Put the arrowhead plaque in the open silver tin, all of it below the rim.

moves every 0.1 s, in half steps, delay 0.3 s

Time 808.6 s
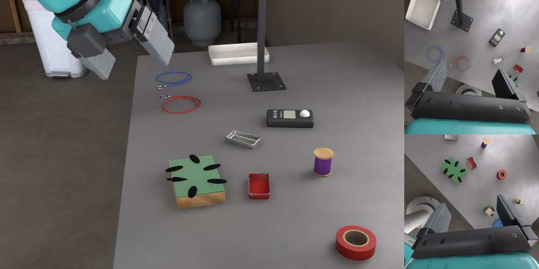C529 R476559411545583533585471457094 L490552541546588515532499405094

hold
R498512508506502501500
R497530523514504503500
R497544533522508505500
R496550535528512507500
R496550535529516506500
R498548534529518506493
R498546532526520505500
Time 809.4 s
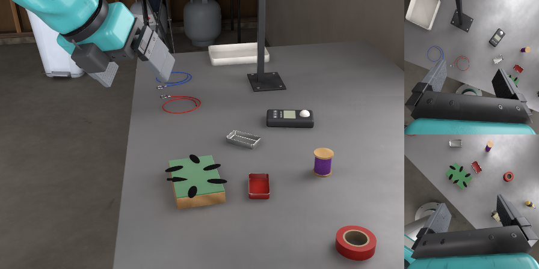C529 R476567417545580541584479450094 L490552541546588515532499405094

R497548530525522503490
R496548531524524501500
R497548530522526501492
R500548531519528500500
R500550531516530499490
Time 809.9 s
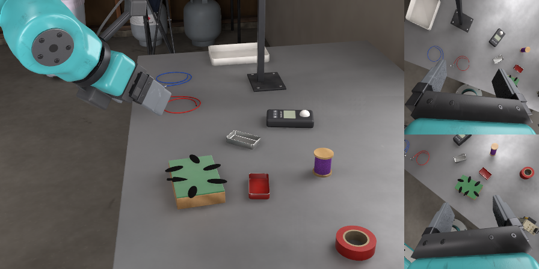C529 R475580425551569551573498431080 L490552541546588515532499405094

R500552531512530500500
R498554532509532499489
R499556533505534497500
R501558532502532496490
R504560533500532496500
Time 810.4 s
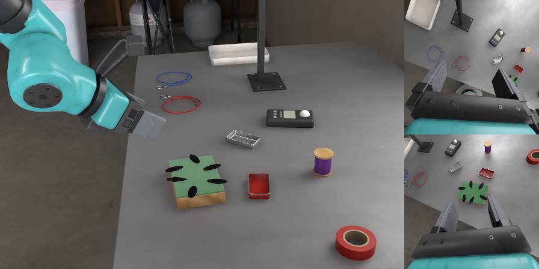C529 R475594434565562545551509414057 L490552541546588515532499405094

R502562534494534494493
R505566532491532494500
R509566530491530494500
R512558523491528494500
R513544513492520495500
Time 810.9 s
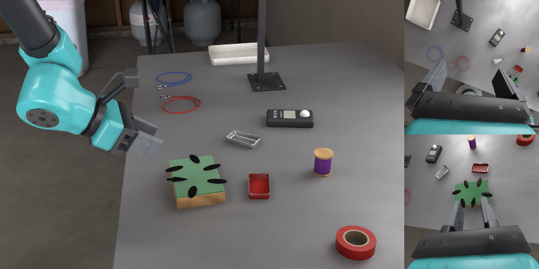C529 R475610443578558522522506403036 L490553541546588515532499405094

R510528505496512498500
hold
hold
hold
hold
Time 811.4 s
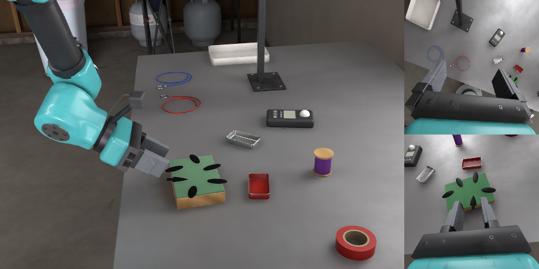C529 R478623447583556503503500400036 L490553541546588515532499405094

R506510501500500500481
R511520503500500500477
R514526503
R514524503
R513520502
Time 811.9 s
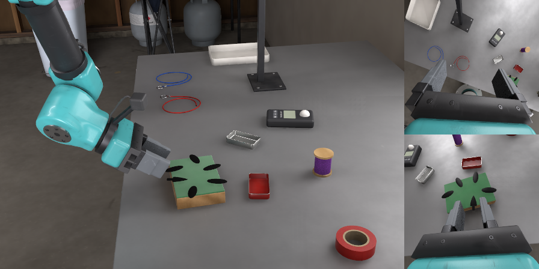C529 R479624447583556503503500400029 L490553541546588515532499405094

R509514499
R504510500
R503504501
hold
hold
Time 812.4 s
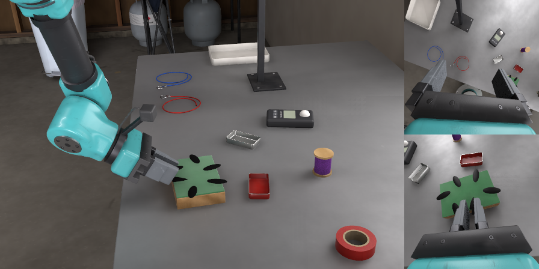C529 R482629447583556503503500400013 L490552541546588515532499405094

R500500500500500500493
hold
hold
hold
hold
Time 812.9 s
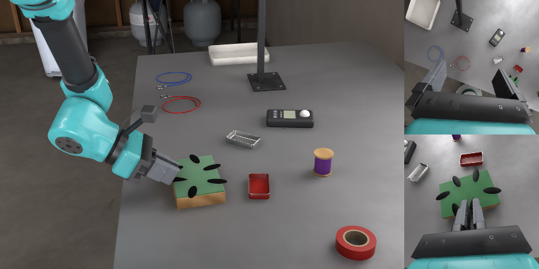C529 R482630447583556503504500400007 L490553541546588515532499405094

hold
R504478507500502500500
R510456517500504500500
R527448540499514503500
R544454560500524504500
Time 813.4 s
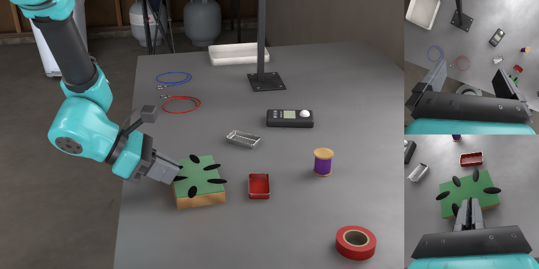C529 R482629447583556503503500400006 L490553541546588515532499405094

R553466575501528506500
R558482579501532506500
R559496581501534506500
R558504579501534506500
R558512579503534505500
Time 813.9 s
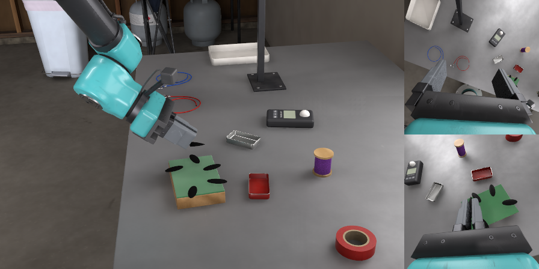C529 R493618462580559487484500401006 L490552541546588515532499405094

R556518580503534505500
R554528577502532503500
R549532568502526503500
R537532552501516502500
R523526530502508499500
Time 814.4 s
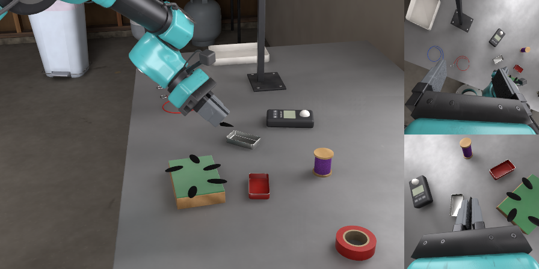C529 R508621484568563463453500412006 L490553541546588515532499405094

R511516514
hold
hold
hold
hold
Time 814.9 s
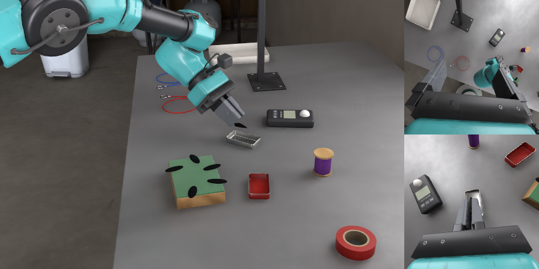C529 R515627494563565457443500418006 L490552541546588515532499405094

R510510494500498500500
R516520488
R514530489500498500500
R509534495
R503530498
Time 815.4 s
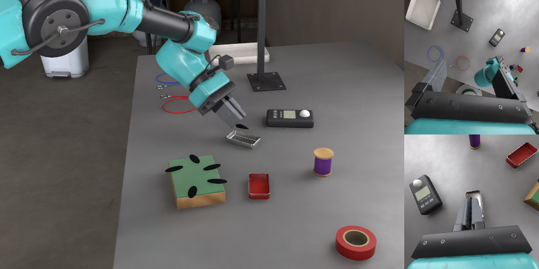C529 R517629493563564457444500417006 L490553541546588515532499405094

R500520500
R500510500
hold
hold
R500500500500500500504
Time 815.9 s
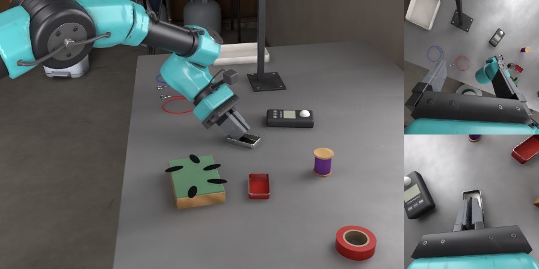C529 R518636492564564458445500417006 L490553541546588515532499405094

hold
hold
hold
R500496500
R498478501
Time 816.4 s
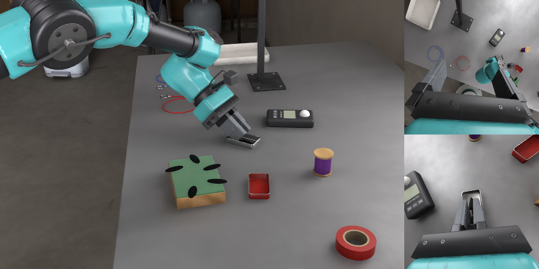C529 R518636492564564458445500417010 L490553541546588515532499405094

R493456504
R481434512
R468422520
R456426527
R450436533500500500540
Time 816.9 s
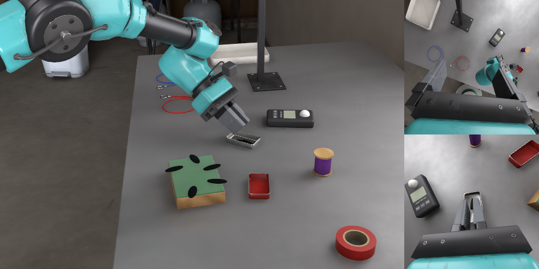C529 R517629492564564458445500417010 L490553541546588515532499405094

R457452529500500500540
R469468519500500500540
R483484510498500501540
R495494503498500501540
R502502499500500500540
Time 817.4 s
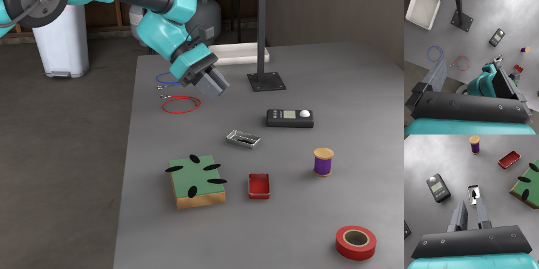C529 R506612500564564458445500416025 L490552541546588515532499405094

R502502499500500500540
R500500500500500500537
hold
hold
hold
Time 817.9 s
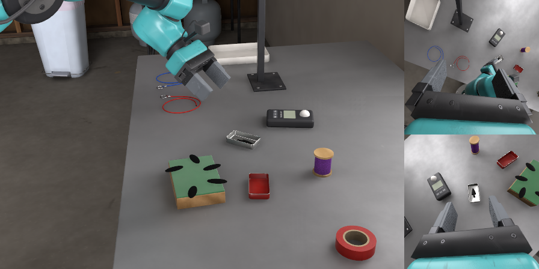C529 R504611501564564458445500416070 L490553541546588515532499405094

hold
hold
hold
hold
hold
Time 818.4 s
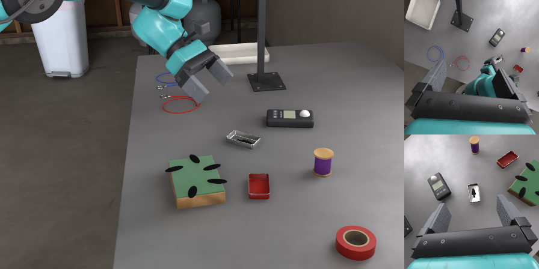C529 R504611501564564458445500416094 L490552541546588515532499405094

hold
hold
hold
hold
hold
